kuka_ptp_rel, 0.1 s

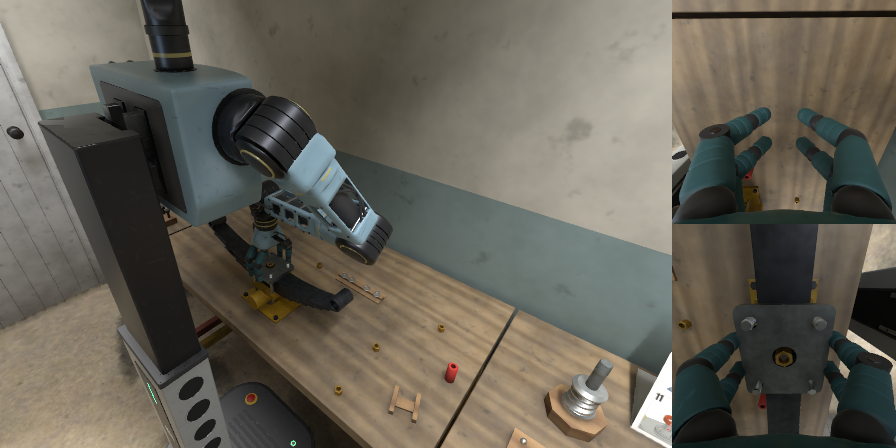R joints 35 19 -94 114 -146 92 95, 211 8 127, 0 0 -100, -100 -1 0, 86, tips 18 -50 131, 19 51 132, -19 51 131, -19 -51 132. L joints 84 83 -120 104 -101 55 24, 364 427 160, 0 0 -100, 100 -1 0, 27, tips 18 22 131, 19 -22 131, -19 -22 131, -19 22 131. Torso joints 891. Base. Camera -245 -627 740, 64 56 -52, 66 -75 2

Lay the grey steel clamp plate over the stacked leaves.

R: PTP_REL {A1 0.04, A2 0.02, A3 0.05, A4 0.17, A5 0.06, A6 0.14, A7 0.05}
R: GRIP(89.2)
R: SET_thumb({thumb_x 0.1, thumb_y -2.0, thumb_z 0.0})
R: SET_index({index_x 0.0, index_y 2.8, index_z -0.1})
R: SET_middle({middle_x 0.0, middle_y 1.9, middle_z 0.0})
R: SET_ring({ring_x 0.0, ring_y -2.9, ring_z 0.0})
L: GRIP(27.1)
